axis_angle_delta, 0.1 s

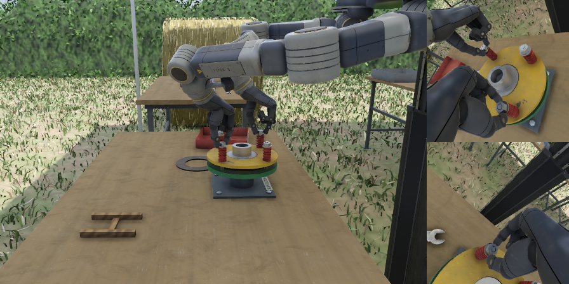R 382 -54 155, -1 0 -100, -99 -13 1, 7, tips 15 32 124, 15 63 125, 7 43 74, -10 40 66, -22 39 60. L 503 63 154, 0 -1 -100, 67 74 0, 7, tips 12 -32 124, 15 -64 126, 7 -45 62, -10 -43 56, -22 -42 51. Base. Camera 553 991 424, -3 -96 -28, -100 3 -1

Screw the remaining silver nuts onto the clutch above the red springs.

right position: 0.0 0.0 0.0; rotation: -0.03 -0.01 -1.00 24.0; gripper: 0.2; thumb: 0.0 0.4 0.0; index: 0.1 -0.4 -0.1; middle: 0.0 0.1 0.0; ring: 0.0 0.0 0.1; little: 0.0 0.0 0.0
left position: -0.2 0.2 -0.3; rotation: 0.02 0.02 1.00 26.0; gripper: 1.4; thumb: 0.2 0.5 0.0; index: 0.0 -0.5 -0.1; middle: 0.0 0.1 0.5; ring: 0.0 0.3 0.3; little: 0.0 0.1 0.2
base: 0.0 0.0 0.0
